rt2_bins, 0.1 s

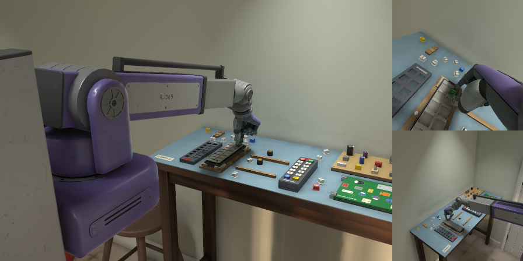R 759 45 44, -8 15 -99, 100 3 -8, 0, tips 15 35 122, 16 67 122, 7 32 71, -7 29 65, -17 31 57. Base. Camera -411 -571 559, 78 53 -34, 55 -83 -3

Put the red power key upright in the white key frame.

0 128 128 128 128 128 128 235 128 128 128 128 128 128 128 127 129 128 129 133 128 128 127 128 128 128
